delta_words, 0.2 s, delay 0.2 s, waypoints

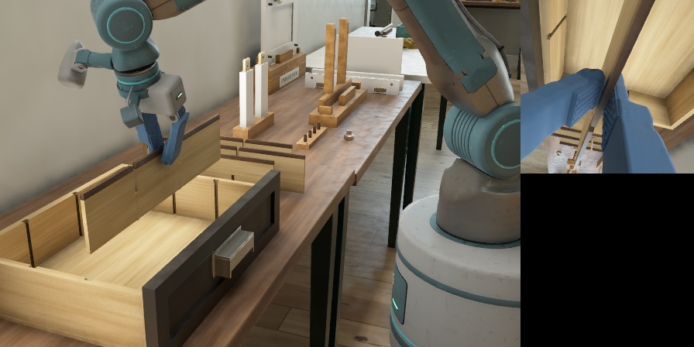R -156 323 930, 13 94 33, -93 0 38, 5. Base. Camera 1328, 0 35 94, 100 0 0

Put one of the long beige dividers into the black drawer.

R left 2 down 12 near 9 tipaway 0 close 5 B500500500
